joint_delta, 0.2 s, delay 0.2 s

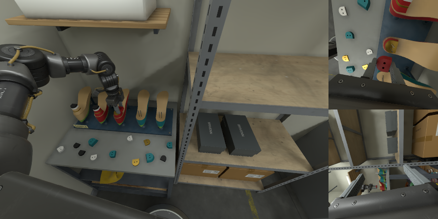R joints -47 1 -11 63 13 79 -92, 75 -215 -26, 99 9 10, 11 -11 -99, 110. L joints 98 43 -117 83 -70 9 46, 566 397 205, 0 0 -100, 99 11 0, 37. Torso joints 851. Base. Camera 127 19 747, 67 16 -73, 23 -97 0

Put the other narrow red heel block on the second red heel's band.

R504499501492499505500500 L495508484426507520446496 T502
